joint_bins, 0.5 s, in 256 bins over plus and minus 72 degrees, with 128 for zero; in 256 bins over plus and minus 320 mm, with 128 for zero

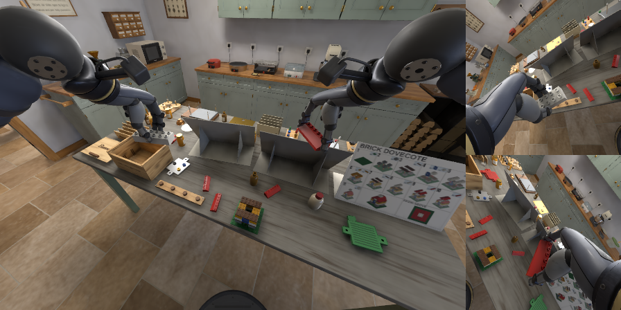R joints 123 60 -90 123 89 -83 56, 459 -204 483, 0 0 -100, 99 14 0, 91, tips 15 -7 124, 23 99 126, 6 98 126, -10 43 55, -22 42 50. L joints 101 57 -64 122 82 -96 55, 461 204 484, 0 1 -100, -99 14 0, 25, tips 15 -27 124, 23 -67 125, 6 -67 125, -10 -43 56, -22 -42 51. Torso joints 795. Base. Head 0 43. Camera 133 0 712, 73 0 -68, 0 -100 0

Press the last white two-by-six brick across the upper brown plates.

128 128 128 128 128 128 128 201 128 128 128 128 128 128 128 128 128 128 128 128 128 128 128 122 127 127 131 126 136 122 29 128 128 128 128 128 128 128 128 128 128 128 128 128 128 128 128 128 128 128 128 128
